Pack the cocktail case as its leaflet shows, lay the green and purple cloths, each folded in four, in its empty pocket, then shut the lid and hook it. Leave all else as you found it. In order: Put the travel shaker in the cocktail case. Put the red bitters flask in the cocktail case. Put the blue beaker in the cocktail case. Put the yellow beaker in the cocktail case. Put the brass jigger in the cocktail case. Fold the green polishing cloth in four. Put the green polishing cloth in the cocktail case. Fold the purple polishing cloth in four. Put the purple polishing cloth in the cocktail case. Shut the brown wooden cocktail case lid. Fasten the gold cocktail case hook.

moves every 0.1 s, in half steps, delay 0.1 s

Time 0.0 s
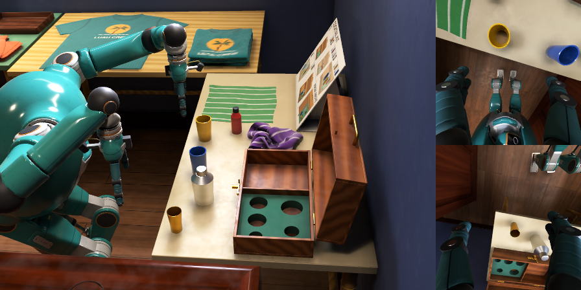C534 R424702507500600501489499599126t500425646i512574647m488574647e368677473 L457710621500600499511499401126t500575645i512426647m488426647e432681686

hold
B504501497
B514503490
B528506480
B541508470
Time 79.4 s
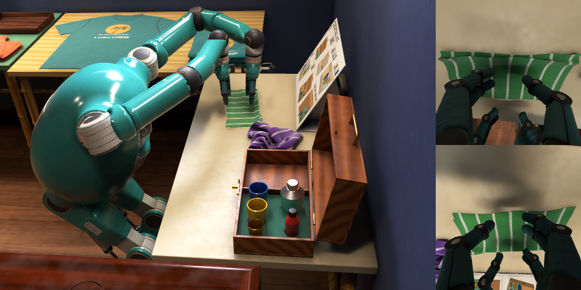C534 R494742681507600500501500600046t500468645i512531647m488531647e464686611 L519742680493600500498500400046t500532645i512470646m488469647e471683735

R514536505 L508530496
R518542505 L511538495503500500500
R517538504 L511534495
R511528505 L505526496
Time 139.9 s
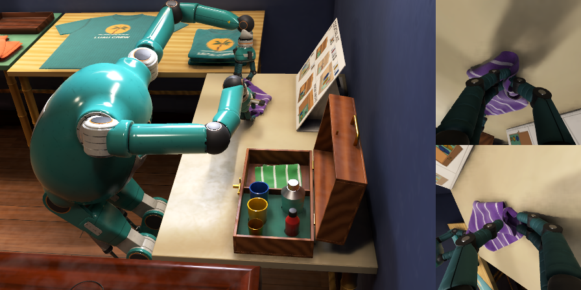C534 R517748662528576559468565431022t500483646i512522649m488521648e485704555 L516745715496597474589515544000t500505646i512496646m488493647e445679748

Rm500496499
hold
hold
R500502500500498500500
R500506500500494500500
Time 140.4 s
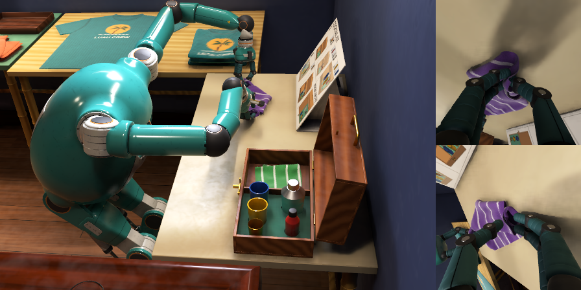C534 R517747662528575560468567433017t500483646i512517647m488517647e485705554 L516745715496597474589515544000t500505646i512496646m488493647e445679748

R498510499497490500500
R496510499497486500500
R494508501497484500500
R496506499497488500500
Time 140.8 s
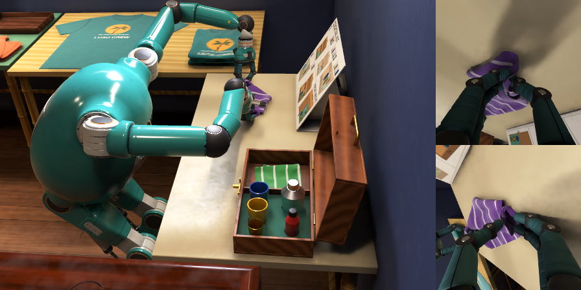C534 R517749662525575561472566430017t500483646i512517647m488516647e484706554 L516745715496597474589515544000t500505646i512496646m488493647e445679748

R497504500497492500500
hold
R500502500
R500504500
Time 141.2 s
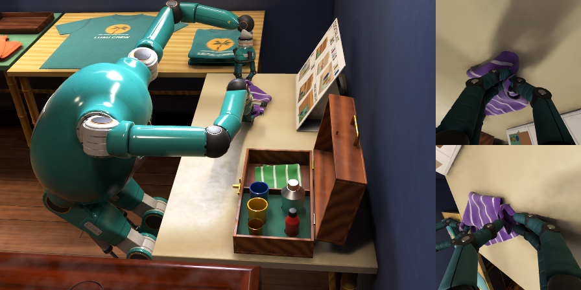C534 R516750662520576562477565427017t500483646i512517647m488516647e484706554 L516745715496597474589515544000t500505646i512496646m488493647e445679748

R496504499500502500500
R490502498499504502500
R480504498499510502500
R468504497497514500500
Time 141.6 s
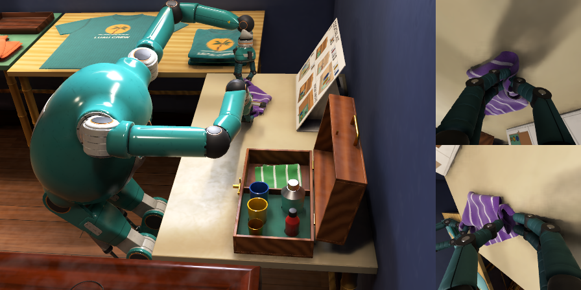C534 R515750662520577561476564427016t500483646i512516647m488515647e484707554 L516745715496597474589515544000t500505646i512496646m488493647e445679748

R461504497496516502500
R459504496496518502500
R458504497496518502500
R457504502496518502500m500503501
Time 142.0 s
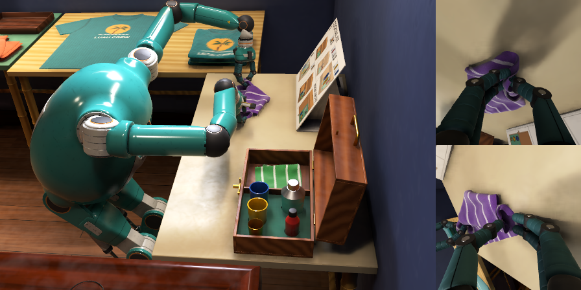C534 R508751661526578557467563429014t500483646i512514646m488514646e485705553 L516745715496597474589515544000t500505646i512496646m488493647e445679748

R457504506496518502500i500503501
R457504509496518502500m500504501
R463504508496514502500i500504501
R474504506497510500500m500505501
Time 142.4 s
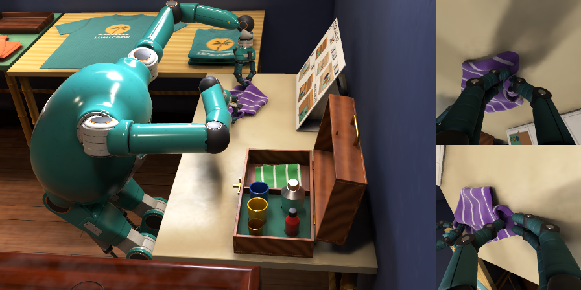C534 R499751662532580551457560433014t500483646i512514646m488514646e485705557 L516745715496597474589515544000t500505646i512496646m488493647e445679748

R483504503499506502500i500505501
R492504501499504502500
Rm500506502
Ri500505502
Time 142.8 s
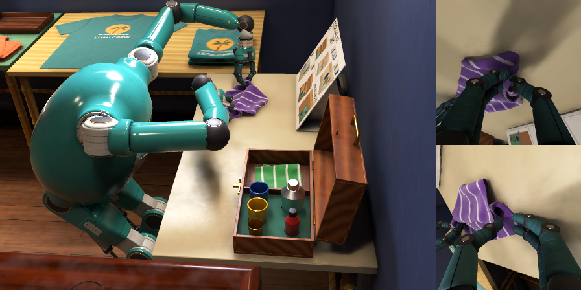C534 R495751663535580548453559435015t500483646i512515646m488514646e485704560 L515745715496597474589515544000t500505646i512496646m488493647e445679748

R500506500
Ri500505502m500506502 L498496499502496501500
R500504500i500506502 L497490498502492501500
Rm500507502 L492480494503484502500
L487470491507476505500
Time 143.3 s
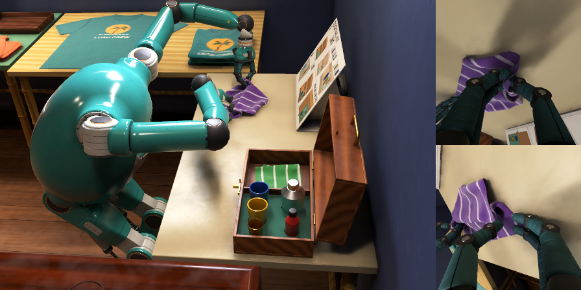C534 R495751663535581548453559435015t500483646i512515646m488515646e485704560 L515744714497597475587515546000t500505646i512496646m488493647e445679748

L484462489507468507500
R500506500i500506502 L482458490507466507500
L482458490507464507500
Rm500507502 L482460487507464507500
